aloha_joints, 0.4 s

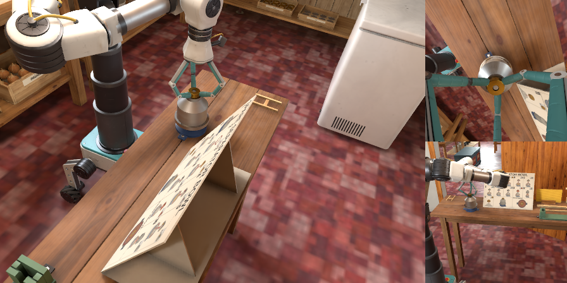R joints 55 54 -65 127 71 -99 126, 463 -211 110, 0 0 -100, 51 -86 0, 30, tips 0 -21 165, 19 9 166, -17 14 166. Torso joints 466. Base. Camera 750 -942 715, -20 69 -70, 92 38 11
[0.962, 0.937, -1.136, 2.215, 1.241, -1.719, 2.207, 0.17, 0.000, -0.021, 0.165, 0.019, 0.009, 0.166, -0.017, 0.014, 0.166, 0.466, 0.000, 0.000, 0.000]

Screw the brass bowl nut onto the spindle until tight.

[0.963, 0.941, -1.137, 2.219, 1.245, -1.718, 2.367, 0.09, 0.000, -0.001, 0.154, -0.013, 0.003, 0.146, 0.005, -0.011, 0.145, 0.467, 0.000, 0.000, 0.000]
